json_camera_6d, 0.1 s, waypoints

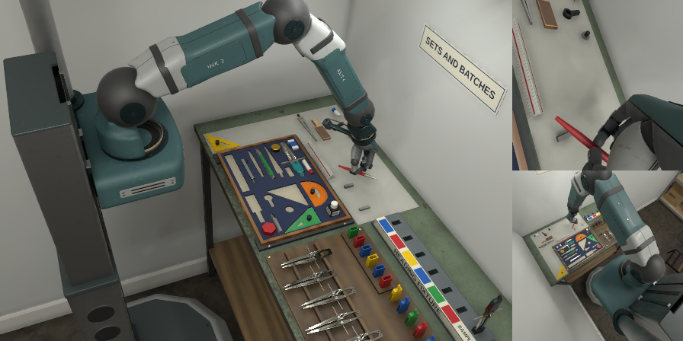R 284 13 1439, -15 91 39, 65 -21 73, 0, tips 18 36 106, 19 55 108, 7 44 64. Base. Camera 1893, 3 -72 -70
{"arm": {"position": [0.284, 0.013, 1.439], "rotation": [-0.746, -0.360, 0.561, 0.650, -0.208, 0.731], "gripper": 0.000, "thumb": [0.018, 0.036, 0.106], "index": [0.019, 0.055, 0.108], "middle": [0.007, 0.044, 0.064]}, "base": [0.000, 0.000, 0.000]}

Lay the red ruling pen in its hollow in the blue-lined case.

{"arm": {"position": [0.226, -0.005, 1.450], "rotation": [-0.970, -0.142, 0.198, 0.220, -0.155, 0.963], "gripper": 0.000, "thumb": [0.018, 0.042, 0.103], "index": [0.020, 0.048, 0.104], "middle": [0.007, 0.045, 0.063]}, "base": [0.000, 0.000, -0.001]}
